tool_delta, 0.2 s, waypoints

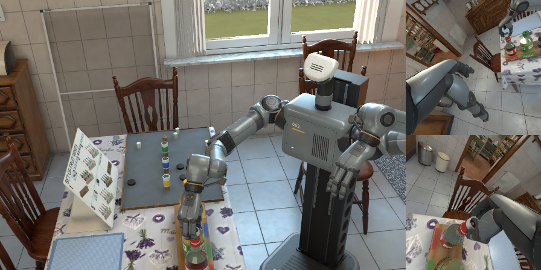R -73 1063 1101, 2 100 -2, -35 -1 -94, 28, tips 16 23 123, 25 68 125, 6 67 125, -14 43 57. L 392 862 1084, -1 100 0, 78 1 62, 96, tips 17 13 122, 29 -106 123, 6 -107 125, -18 -107 121. Base. Camera 1321, -2 53 85, 100 4 0

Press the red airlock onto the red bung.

R499500476500500500517t501491500i501511500m500513499r500499505 L500500500 B500500500
